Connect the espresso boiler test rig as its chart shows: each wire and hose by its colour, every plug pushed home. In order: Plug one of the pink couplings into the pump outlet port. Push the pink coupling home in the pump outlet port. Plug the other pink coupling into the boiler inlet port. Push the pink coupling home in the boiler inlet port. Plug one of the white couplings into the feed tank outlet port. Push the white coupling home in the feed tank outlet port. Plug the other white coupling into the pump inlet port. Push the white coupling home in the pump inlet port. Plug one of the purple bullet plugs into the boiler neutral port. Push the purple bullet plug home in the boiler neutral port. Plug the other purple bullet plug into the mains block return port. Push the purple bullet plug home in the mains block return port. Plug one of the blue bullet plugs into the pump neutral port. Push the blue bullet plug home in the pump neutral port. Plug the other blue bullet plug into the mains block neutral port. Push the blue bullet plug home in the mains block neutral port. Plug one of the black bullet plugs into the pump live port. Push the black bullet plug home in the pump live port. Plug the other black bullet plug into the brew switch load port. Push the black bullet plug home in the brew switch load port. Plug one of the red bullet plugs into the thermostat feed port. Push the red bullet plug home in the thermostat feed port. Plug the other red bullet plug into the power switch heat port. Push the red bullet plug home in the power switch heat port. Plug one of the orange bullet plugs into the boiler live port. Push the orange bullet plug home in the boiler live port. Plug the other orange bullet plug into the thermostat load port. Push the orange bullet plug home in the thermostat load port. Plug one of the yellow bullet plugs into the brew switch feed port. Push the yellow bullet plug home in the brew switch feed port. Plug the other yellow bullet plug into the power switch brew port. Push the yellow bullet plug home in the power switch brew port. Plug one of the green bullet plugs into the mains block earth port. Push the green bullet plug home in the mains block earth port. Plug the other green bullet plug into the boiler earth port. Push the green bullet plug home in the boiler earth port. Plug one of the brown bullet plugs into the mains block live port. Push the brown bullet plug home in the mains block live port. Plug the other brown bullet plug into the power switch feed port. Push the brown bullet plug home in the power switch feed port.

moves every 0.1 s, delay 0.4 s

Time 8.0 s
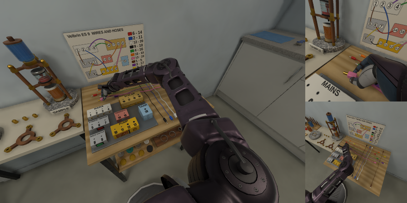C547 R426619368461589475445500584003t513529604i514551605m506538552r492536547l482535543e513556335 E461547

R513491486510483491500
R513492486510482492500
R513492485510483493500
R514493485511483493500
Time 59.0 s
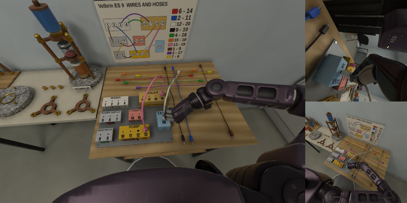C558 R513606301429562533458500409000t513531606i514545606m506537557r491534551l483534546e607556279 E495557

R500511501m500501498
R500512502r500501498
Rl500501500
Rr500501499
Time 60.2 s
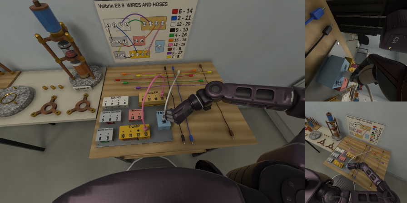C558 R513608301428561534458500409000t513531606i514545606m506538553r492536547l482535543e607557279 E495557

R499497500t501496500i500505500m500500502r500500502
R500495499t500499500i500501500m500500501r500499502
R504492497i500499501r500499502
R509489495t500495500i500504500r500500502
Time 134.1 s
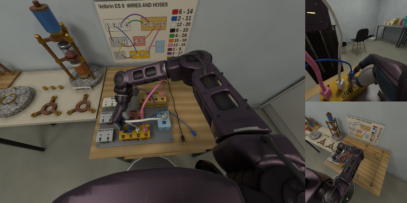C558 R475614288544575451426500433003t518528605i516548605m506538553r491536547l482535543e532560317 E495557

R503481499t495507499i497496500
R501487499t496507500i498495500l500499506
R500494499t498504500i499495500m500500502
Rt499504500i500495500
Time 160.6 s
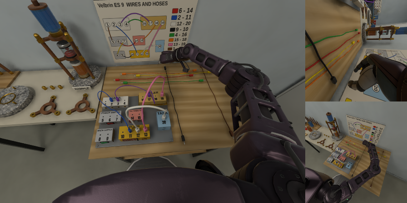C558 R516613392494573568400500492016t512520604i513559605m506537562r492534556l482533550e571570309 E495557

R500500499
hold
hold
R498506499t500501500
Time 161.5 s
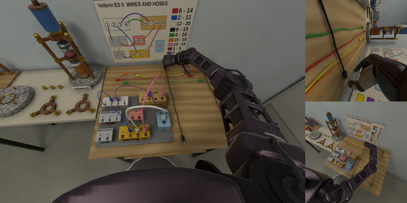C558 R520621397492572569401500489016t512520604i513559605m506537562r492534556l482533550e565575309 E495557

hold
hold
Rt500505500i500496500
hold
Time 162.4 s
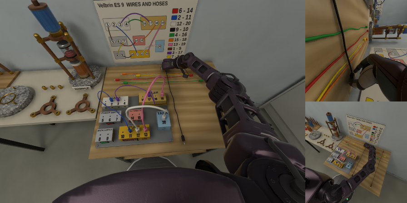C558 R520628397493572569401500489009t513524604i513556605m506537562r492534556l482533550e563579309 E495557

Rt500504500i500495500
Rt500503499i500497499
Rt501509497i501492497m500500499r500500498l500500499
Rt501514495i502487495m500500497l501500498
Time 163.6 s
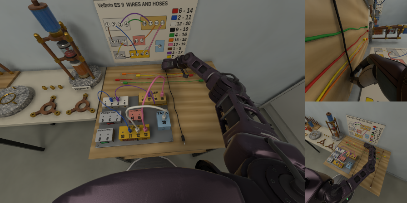C558 R520628397493572569401500489000t513530604i514549605m506537557r492534552l482533547e563579309 E495557

hold
Rm500501498r500501498l500501499
R499498499
R499491497
R497483494e515487499
R493474485496499499500t503515495r499501499
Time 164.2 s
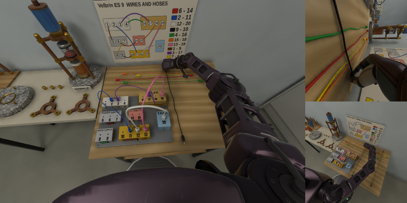C558 R520628397493572569401500489000t512530604i514550605m506537554r492534549l482534544e563579309 E495557

R488471476490497499500
R484469468485496498500
R481468463483496498500
R479467460482496497500
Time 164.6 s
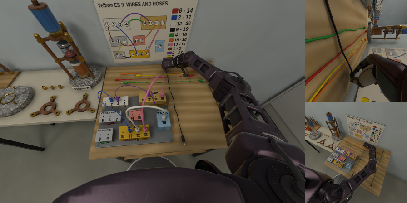C558 R519624395493572569401500489001t512530604i515550605m506538553r492535548l482535543e565577309 E495557

R479467459481495497500
R478467458481495497500e500473504
R478468457480495497500e498474504
R478470457481495496500
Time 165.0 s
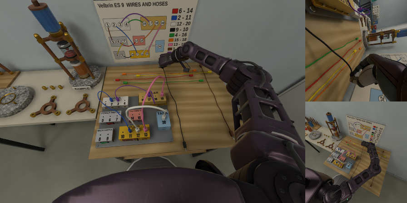C558 R514614385492582556401500486001t513530604i515550605m506538553r491536547l482535543e572567309 E495557

R477471456481495496500
R476473455481495496500
R475476455481495495500
R474480453481495495500t504515494e487485505
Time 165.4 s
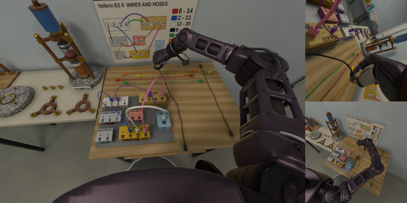C558 R506601367493595532402500479001t513530605i515550605m506538553r491536547l482535543e574556310 E495557

R474482453482495495500
R475487452482496495500
R474491451482496494500
R474495451482496494500e481497506
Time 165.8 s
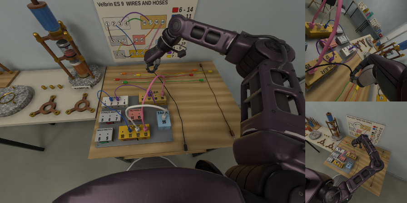C558 R497591349498600508404500473001t513530605i515550605m506538553r491536547l482535543e570549311 E495557

R474497451482495494500e480500506
R474499450482495494500e476502507
R473500450482496494500e474505507
R474501450482496493500e474507506
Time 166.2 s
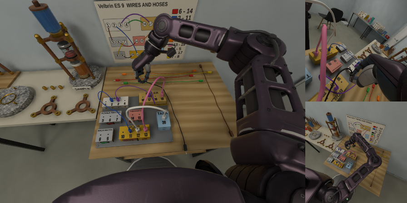C558 R488588330506599484405501468001t514530604i515550605m506538553r491536547l482535543e565546314 E495557

R474501451483496493500e473507505
R474503451483496493500
R475507453484496493500
R481518463484496493500
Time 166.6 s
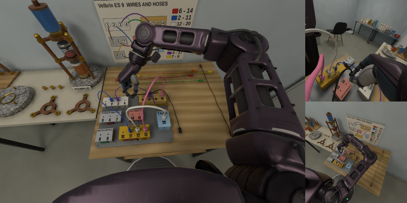C558 R479587311516591463407500462001t515530604i515550605m506538553r491536547l482535543e556546316 E495557

R487529475486497494500
R493535488489498495500e482527499
R497534495494498497500
R499529499
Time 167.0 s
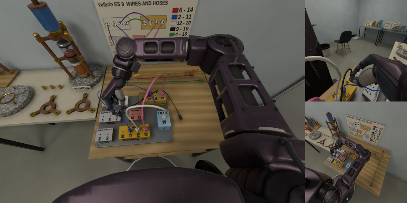C558 R470588292527579445410500457001t515530604i515550605m506538553r491536547l482535543e545549318 E495557

R500522499499500500500
R500513500
R500505499t499514495
R499501499501500500500
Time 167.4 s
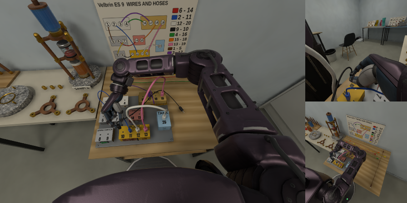C558 R468600287533569436411500454001t515530604i515550605m506538553r491536547l482535543e538560318 E495557

hold
hold
hold
R500504500
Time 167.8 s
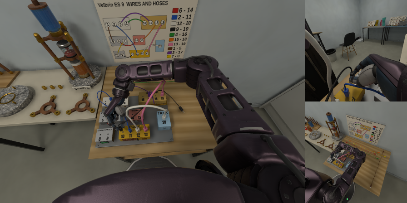C558 R468605287533569436411499454001t514530604i515550605m506538553r491536547l482535543e537564317 E495557

R500508500501500500500
R500509500
R499507500
R499505500
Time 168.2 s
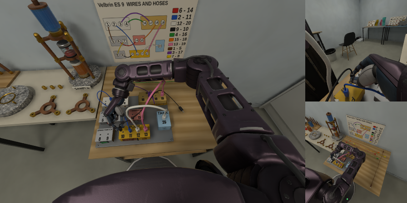C558 R468605287533569436411500454001t512531604i515550605m506538553r491536547l482535543e537564317 E495557

R499505499
R500504499
R500503499
R500503499
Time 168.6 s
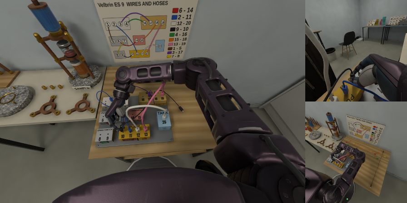C558 R468608288533570436411500454001t512531604i515550605m506538553r491536547l482535543e537565317 E495557

R499503499
hold
R499501499
hold
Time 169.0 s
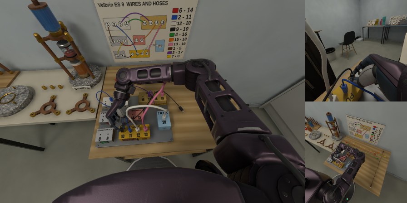C558 R468610288533570437411500454001t512531604i515550605m506538553r491536547l482535543e537566317 E495557

hold
hold
R499501499t502516494i501484494
R499502498t502517493i502483493
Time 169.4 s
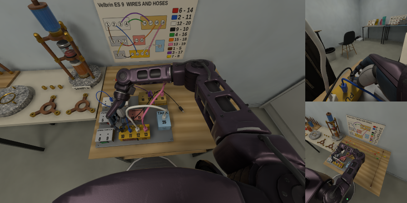C558 R468610288533570437411500454001t512530604i515549605m506538553r491536547l482535543e537567316 E495557

R499504498
R500505498
R500505499
R500505499
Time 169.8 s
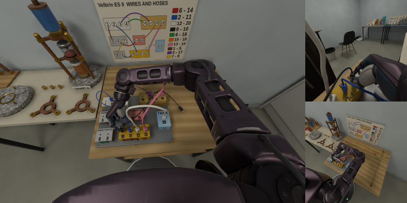C558 R468610288533570437411500454001t512531604i513550605m506538552r491536547l482535543e537567316 E495557

R499505499
R499503498
hold
hold
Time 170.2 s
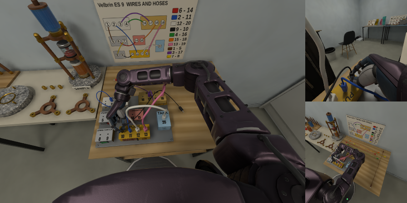C558 R468612288533570437411500454000t514531604i518550606m506538552r491536547l482535543e536568316 E495557

hold
Rt501515495i499483493m500500501r500500501
R499501498t500506498i498490496m500499504r500500503l501499503
R499500498t499497500i495501499m500499508r500498507l500499503
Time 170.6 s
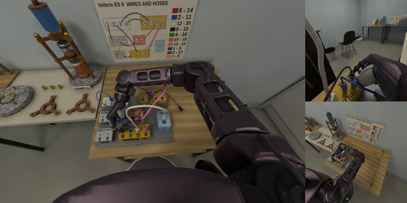C558 R468612288533570437411500454000t514531604i518550606m506538552r491536547l482535543e536568316 E495557

Rt499494501i495504500r500499505l500499505
R500499499t499494500i497505500m499500505r500500502l500499504
R500497499t499495500i498504500m499499503r500500502
R499490499t500498500i500501500m500500502e502492501
R499485498t500505500i501495500m500500501r500499502l500500501e501488502
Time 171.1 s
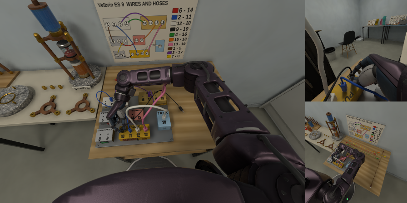C558 R468612287533570437411500454002t514529604i515550605m506537556r491535550l482534545e536568316 E495557

R499485498i500495500
R500489499t500505500i500495500r500500501
Rt500504500i500495500
R500497499t500504500i501495500
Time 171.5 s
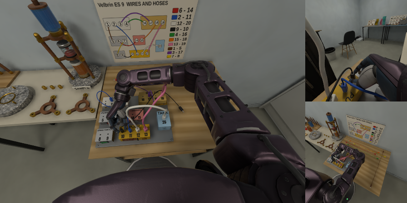C558 R468611287533570437411500454009t513524604i513554605m505536562r491534554l482533549e537567316 E495557

Rt500504500i501495500
R499500499t500504500i501495499
R499502499t500505500i501494499
R499504499t500506500
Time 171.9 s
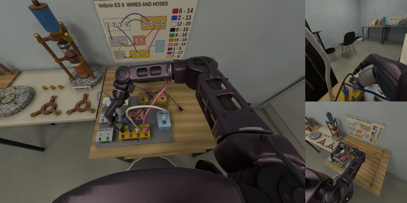C558 R468607287533570437411500454001t513529604i513549605m505537562r491534555l482533550e537564317 E495557

R500506499t500507499i501494498
R500507500t500507498i501493498
R501508500t500515494i502484494m500500498r500500498l501500499
R501509500t501522490i503477489m500500497l501500498
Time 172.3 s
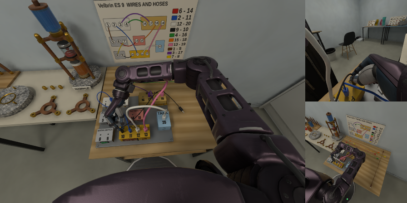C558 R468607287533570437411500454000t513532605i514545606m505537562r492534555l482533550e537565317 E495557

R500509500t502525489i504475488r500500497
R500509500m500500497l501500498
R500510500r500500498l501500498
R500511501m500500497r500500498
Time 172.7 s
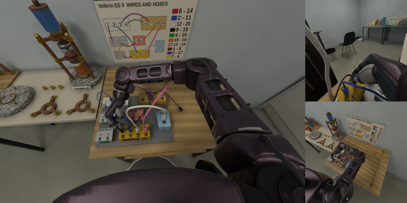C558 R468608287533570436411500454000t513533606i515545606m505537562r492534555l482533550e537566317 E495557

R500509501r500500498l500500498
Rm500500497r500500498l500500498
Rr500500498
Rm500500498r500501498l500501498
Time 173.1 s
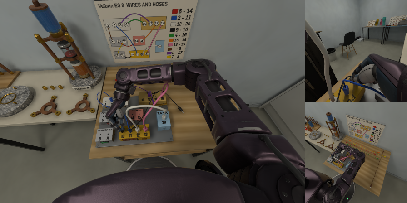C558 R468610287533570436411500454000t513533605i514544606m505537558r492534552l483533547e537567317 E495557

Rm500501498
hold
Rr500501499l500501499
hold
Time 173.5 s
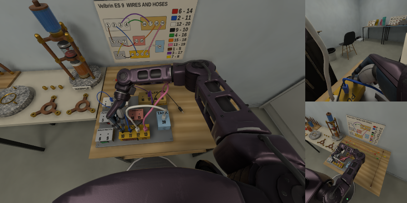C558 R468610288533570436411500454000t513533605i514544606m505537555r492534550l482533545e537567317 E495557

hold
R498503500r499501499
R498500499t502524489i504477489
R497498499t502517493i503484493m500500502r500500501l500500501
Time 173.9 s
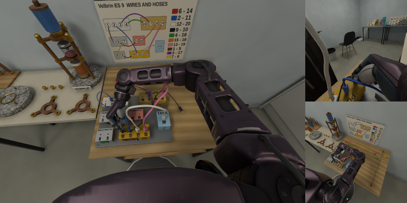C558 R468610288533570436411500454000t513533605i514544606m505538553r492534548l482534544e537567317 E495557

R498498500t500503497i500498498m500499506r500499505l500499503
R498497500t500493499i499508499l500499504
R498497500t500491499i499510499m500500505r500499506
R498496500t501491500i499511500m500500502
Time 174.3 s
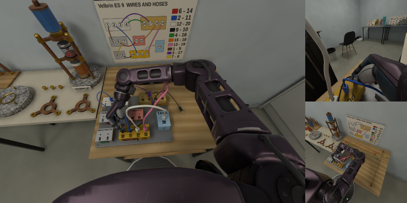C558 R468610287533570436411500454000t513533605i514544606m505538553r491536547l482535543e537567317 E495557

R499496500t500495500i499506500m500500502r500499503l500500501
R498492504t500499500i500501500m500500502l500500501
R495489509501500500500t500496500i500504500l500500501
R492486513505500502500l500500501e495485502
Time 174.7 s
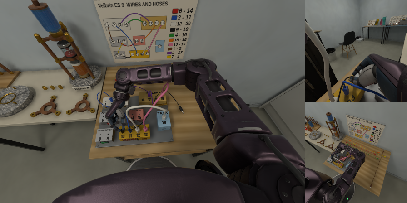C558 R468609287533570437411500454002t512528604i513549605m505537559r491534552l482534547e537566317 E495557

R491484514509500505500e496480503
R493482511513500507500l501499502
R495480508515500508500
R497479505516500508500
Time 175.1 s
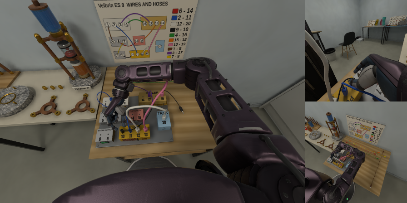C558 R467607288533570437411500454009t513524604i513555605m505537561r491533555l481534548e536565317 E495557

R497478504516500508500
R498478502516500508500
R498477501517500509500
R499477500517500509500
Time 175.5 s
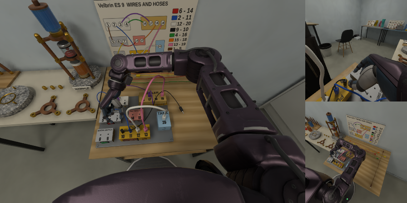C558 R464600294527581448411500454015t513520604i513559605m505537562r491533555l482533550e537557318 E495557

R499479500515500508500e512473497
R499486500510500505500e507482498
Re502492499
hold
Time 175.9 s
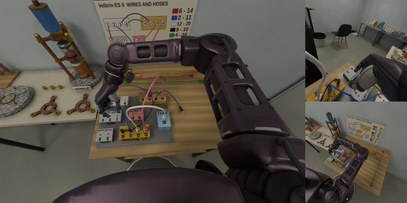C558 R463592296517593467411500454015t513520604i513559605m505537562r491533555l482533550e541548318 E495557

hold
hold
R499498499
R499493499e500493500
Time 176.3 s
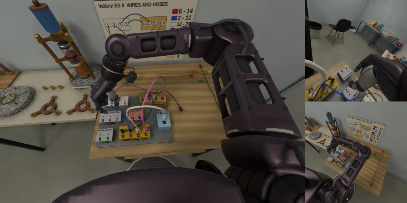C558 R463586297510598481411500454015t513520604i513559605m505537562r491533555l482533550e544541317 E495557

R499486499e500485500
R500479499e500478500
R500473499e500474500
R500469499e500472500
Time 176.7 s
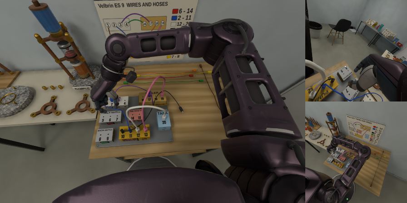C558 R463586297510598481411500454015t513520604i513559605m505537562r491533555l482533550e544541317 E495557

R499469499e500472500
R499472499e500473500
R499474499e500475500
R499476499e500476500
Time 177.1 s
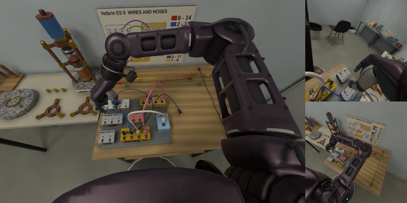C558 R463585297510598481411500454015t513520604i513559605m505537562r491533555l482533550e544542317 E495557

R499476499e500476500
R499476499e500476500
R499476499e500476500
R499478499e500477500
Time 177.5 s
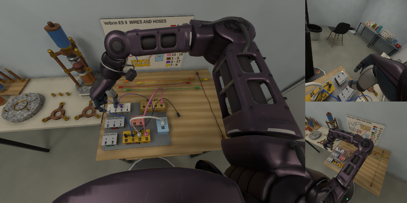C558 R463584297510598481411500454015t513520604i513559605m505537562r491533555l482533550e544541317 E495557

R499483499e500480500
R499490499e500486500
Re500493500
R500499499
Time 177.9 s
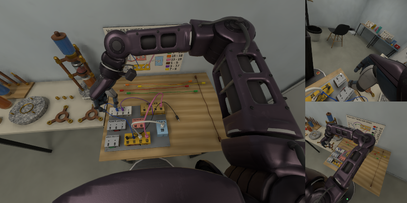C558 R463584297510598481411500454015t513520604i513559605m505537562r491533555l482533550e544541317 E495557

hold
hold
hold
B500499502
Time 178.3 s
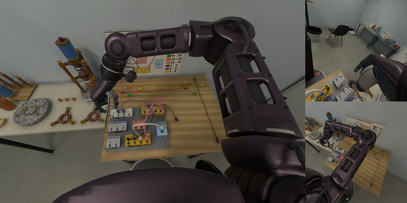C558 R463586297510598481411500454015t513520604i513559605m505537562r491533555l482533550e544540317 E495557

B501496513
B504490529
B506485542
B506484544
B504489534
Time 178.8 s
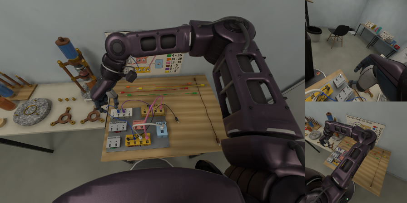C558 R463586297510598481411500454015t513520604i513559605m505537562r491533555l482533550e544540317 E495557

B502494519
B501495516
B502490528
B504485542
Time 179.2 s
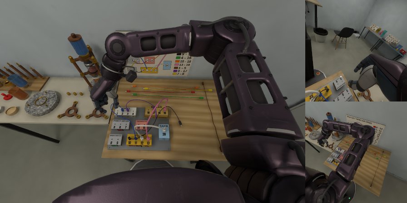C558 R463586297510598481411500454015t513520604i513559605m505537562r491533555l482533550e544540316 E495557

B504484545
B503488534
B501493518
B500494516
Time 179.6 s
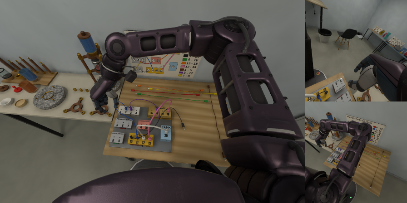C558 R463586297510598481411500454015t513520604i513559605m505537562r491533555l482533550e546540317 E495557

B500490529
B501485542
B502483544
B502487533
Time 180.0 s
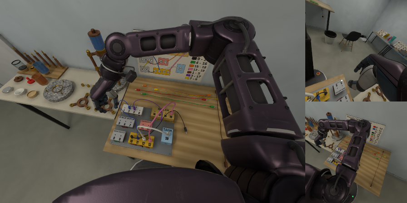C558 R463586297510598481411500454015t513520604i513559605m505537562r491533555l482533550e543540317 E495557

hold
hold
hold
hold
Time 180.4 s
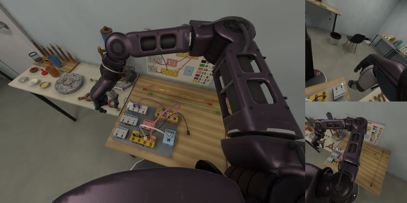C558 R463586297510598481411500454015t513520604i513559605m505537562r491533555l482533550e544540316 E495557

hold
hold
hold
hold
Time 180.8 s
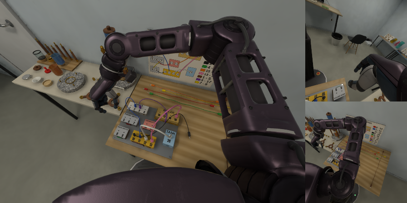C558 R463586297510598481411500454015t513520604i513559605m505537562r491533555l482533550e544540317 E495557

R499493499
R499485499
R499475499
R499469498
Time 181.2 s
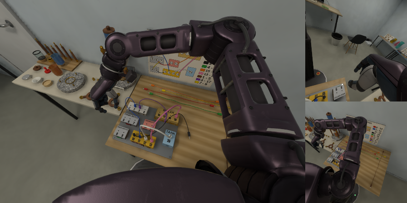C558 R463586297510598481411500454015t513520604i513559605m505537562r491533555l482533550e544540317 E495557

R499463498
R499459499e498478495
R499457499e498476494
R499458499e498477493
